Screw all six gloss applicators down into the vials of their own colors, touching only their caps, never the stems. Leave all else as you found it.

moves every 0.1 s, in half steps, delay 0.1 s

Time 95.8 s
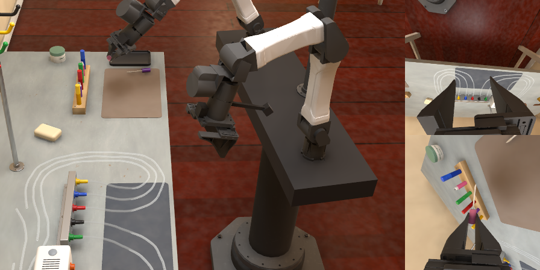C538 R441756672428568485563553443014 L527741544474596492534501406075

R406448512400562527500
R408446514400558527500
R411448519404552527500
R419454520412544527500
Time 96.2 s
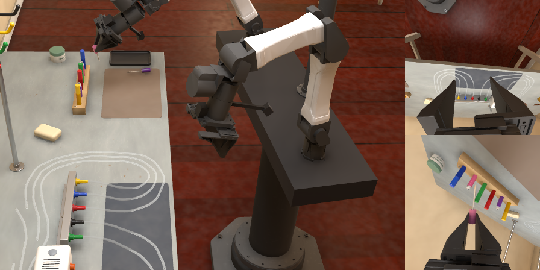C538 R429751677417553484535528411014 L527741544474596492534501406075

R432468516431532522500
R445484511452520518500
R461496503
R476502498484504507500
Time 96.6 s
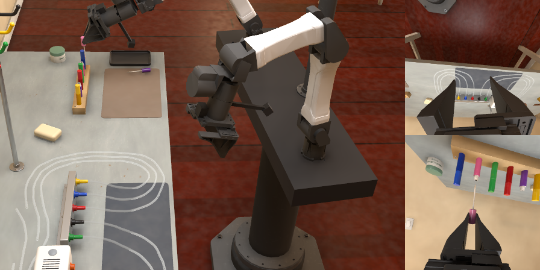C538 R419747682409539486515498401014 L527741544474596492534501406075

R485500495
hold
hold
hold
